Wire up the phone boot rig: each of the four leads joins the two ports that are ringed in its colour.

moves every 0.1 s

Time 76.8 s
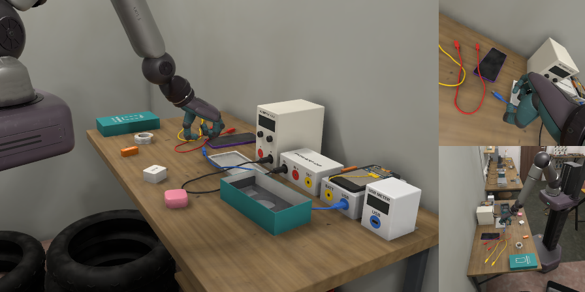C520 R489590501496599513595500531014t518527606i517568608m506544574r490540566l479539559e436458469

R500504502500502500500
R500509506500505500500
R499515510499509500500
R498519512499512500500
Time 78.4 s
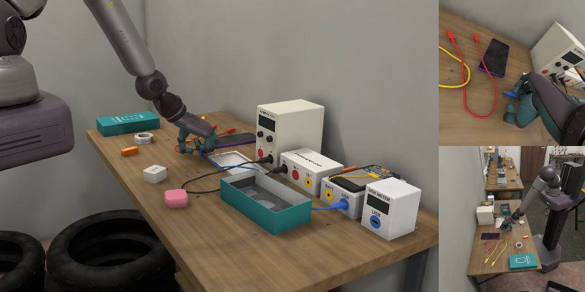C520 R486602506498599512599500516014t518527606i517568608m506544574r490540566l479539559e422472483

hold
hold
hold
hold
R500497500501497500500
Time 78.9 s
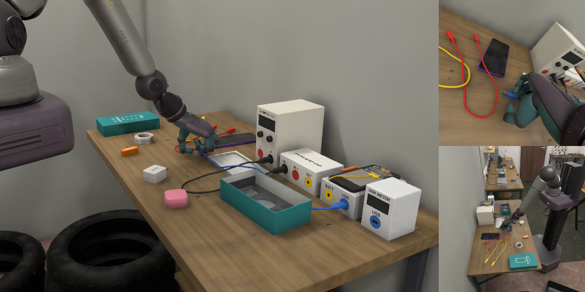C520 R486602506498599512599500516014t518527606i517568608m506544574r490540566l479539559e422472483

R500493501501495500500
R498491500501495500500
R495491498
R492494497
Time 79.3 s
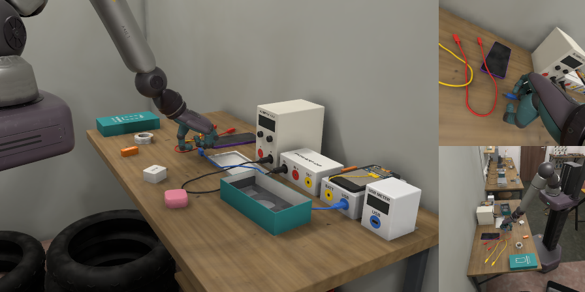C520 R485599506498599513598500521014t518527606i517568608m506544574r490540566l479539559e425469480

R491497497
R493501497
R497503497
hold
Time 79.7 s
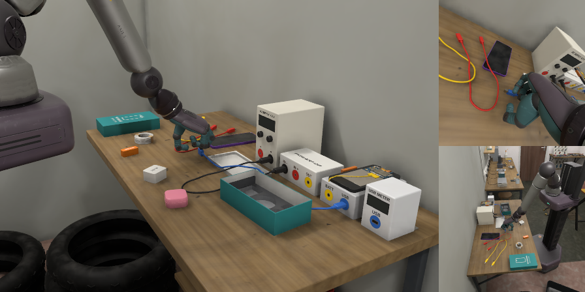C520 R483600506497599513598500521014t518527606i517568607m506544574r490540566l479539559e424468480

R502501499
R504500500
R508500501i500500501
R509501502i500501501
